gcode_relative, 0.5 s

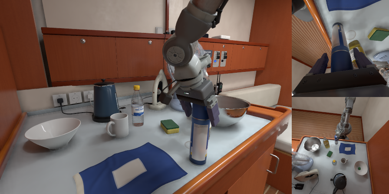R 378 211 165, 33 -33 -88, 70 71 0, 80. Camera -50 299 331, 95 19 -25, 19 -98 -2

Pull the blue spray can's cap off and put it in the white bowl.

G91 G1 X0.3 Y0.1 Z0.2 A0.0 B0.0 C0.0 S27.9
